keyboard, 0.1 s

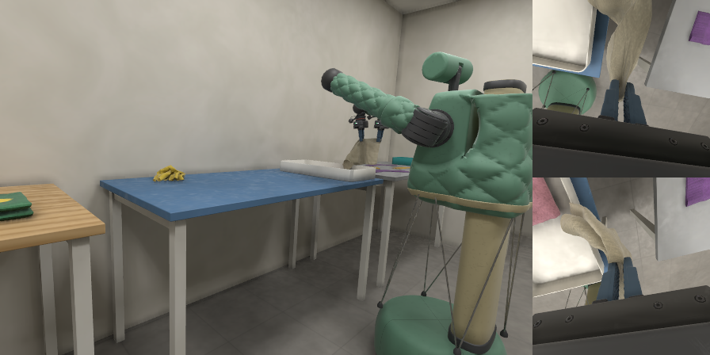R 632 3 1995, 14 99 -3, 71 -8 70, 8. L 714 2 1908, -3 99 13, 72 -7 69, 9. Base. Camera 1040, 1 14 99, 100 -4 0

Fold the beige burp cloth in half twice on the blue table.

R> d2 w2 x2 L> d2 w2 x2
